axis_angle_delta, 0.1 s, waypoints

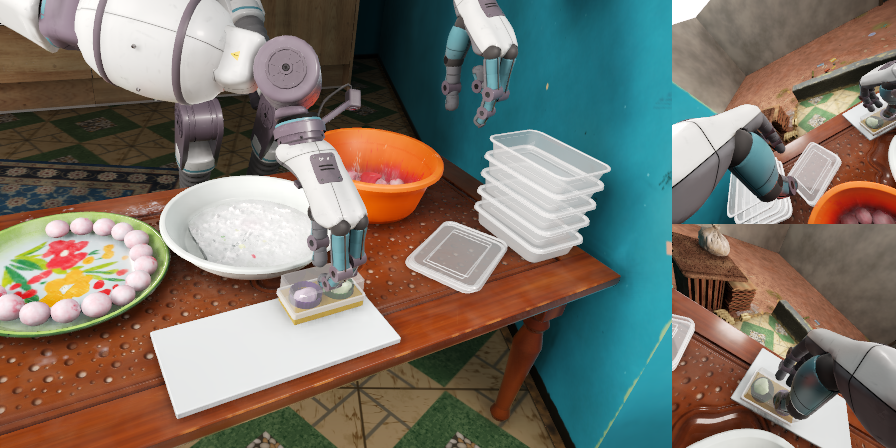R 798 -124 80, -5 0 -100, 100 -2 -5, 19, tips 22 38 153, 34 77 154, 9 77 154. L 712 155 247, -1 0 -100, -100 0 1, 28, tips 21 -25 153, 22 -91 155, 9 -54 93. Camera 1280 -424 504, -71 46 -53, 49 87 9

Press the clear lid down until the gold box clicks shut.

right position: 0.0 0.0 -0.3; rotation: -0.61 -0.77 0.20 0.2; gripper: 1.8; thumb: 0.0 0.1 0.1; index: 0.0 0.0 0.1; middle: 0.0 0.1 0.1
left position: 0.0 0.0 0.0; rotation: -0.96 0.19 -0.20 0.4; gripper: 2.7; thumb: 0.0 0.0 0.0; index: 0.0 0.1 0.0; middle: 0.0 0.0 0.0
